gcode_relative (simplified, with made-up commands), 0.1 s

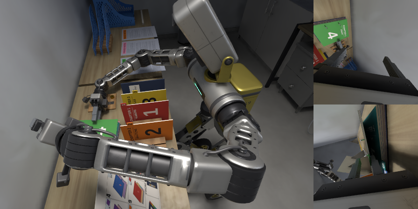R 580 -83 58, 22 95 -21, -5 -20 -98, 30. L 600 163 331, 53 -69 -49, 64 -6 77, 110. Base. Camera 382 503 728, -12 -67 -74, -97 23 -5

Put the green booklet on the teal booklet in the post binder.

T1 G91 G1 X-0.1 Y-0.4 Z0.0 A0.0 B0.0 C0.0 S44.6
